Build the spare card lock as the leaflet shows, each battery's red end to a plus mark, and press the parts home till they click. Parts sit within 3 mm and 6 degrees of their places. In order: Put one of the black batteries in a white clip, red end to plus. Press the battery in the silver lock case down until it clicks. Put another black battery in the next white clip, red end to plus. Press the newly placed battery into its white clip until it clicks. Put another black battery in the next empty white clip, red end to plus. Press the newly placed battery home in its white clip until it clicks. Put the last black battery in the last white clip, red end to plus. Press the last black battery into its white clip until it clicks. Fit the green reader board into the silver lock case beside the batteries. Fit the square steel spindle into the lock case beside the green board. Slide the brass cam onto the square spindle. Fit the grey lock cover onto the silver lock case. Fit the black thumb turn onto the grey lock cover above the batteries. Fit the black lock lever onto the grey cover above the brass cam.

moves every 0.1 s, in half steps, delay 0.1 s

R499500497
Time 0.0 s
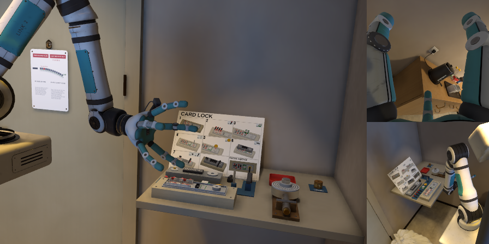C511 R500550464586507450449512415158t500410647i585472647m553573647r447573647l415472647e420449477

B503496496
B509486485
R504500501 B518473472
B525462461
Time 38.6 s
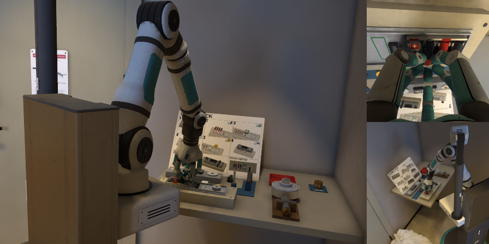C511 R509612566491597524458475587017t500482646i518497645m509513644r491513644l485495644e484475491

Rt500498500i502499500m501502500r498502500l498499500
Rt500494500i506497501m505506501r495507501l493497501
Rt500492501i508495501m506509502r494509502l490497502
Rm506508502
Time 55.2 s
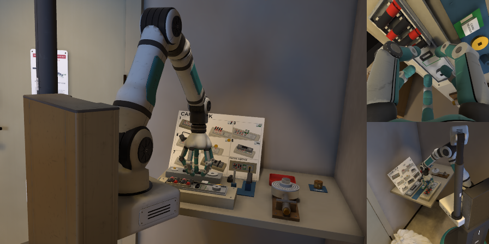C511 R521605563502599490599497484050t500467647i531490646m519527647r481527646l469490647e486478498

R515498532505398510500
R515500532506398508500
R515498532504400508500
R516498533504400508500
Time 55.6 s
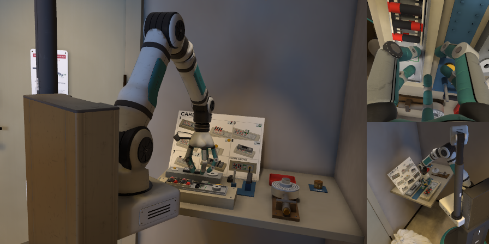C511 R524605571501600494583503556050t500467647i531490646m519527647r481527646l469490647e488480501

R516500533504398506500
R515504530505398504500
R515518532505400504500
R515542532505400504500
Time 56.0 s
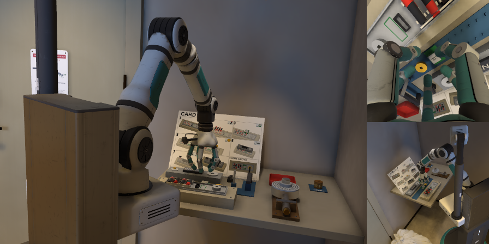C511 R527606579500600497521503598050t500467647i531490646m519527647r481527646l469490647e490483506

R513554525504414501500
R509546518504440501500
R504526508504466501500
R502510501
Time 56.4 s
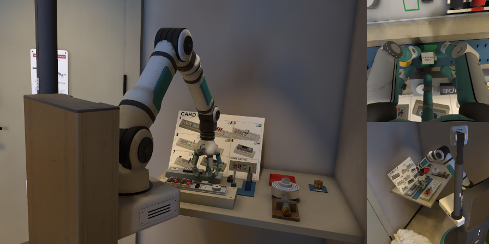C511 R530616585500600499467501594050t500467647i531490646m519527647r481527646l469490647e494489513

hold
hold
R499508497501500498500
R499518497
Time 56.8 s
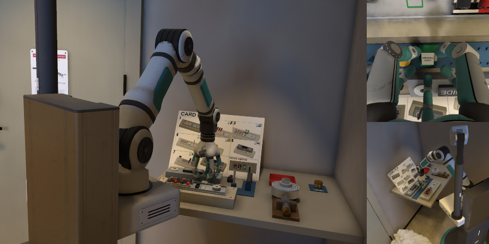C511 R530617585500600500464500593050t500467647i531490646m519527647r481527646l469490647e495490514

R499522497
R501520498
R501516498
R501510496t500502500i499500500m499498500r501499500l502501500
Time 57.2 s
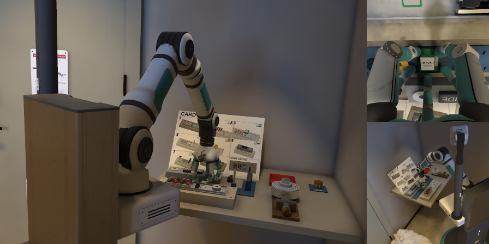C511 R530622585500600500464500593050t500467647i531490646m519527647r481527646l469490647e495492516

R501504496t500505500i496501500m497495500r503496500l505502500
Rt500505500
R499500497t500505500i495501500m496495500r503496500l506501500
Rt500500499i495501500m496495500r501498500l506501500
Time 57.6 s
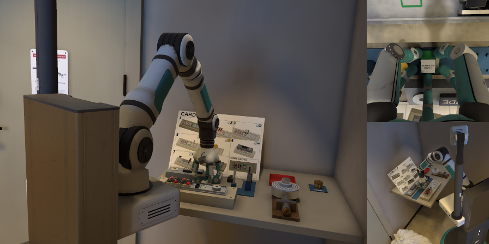C511 R530623585500600500464500593042t500471647i528491646m517523647r482524647l473492647e496493516

Ri495502500m496495500r500500499l506502500
Rt500500499i495502500m499499499r500500499l506502499
Rt500499500i496502500l506502499
Rt500501500i497501499m496495498r503496499l505502498
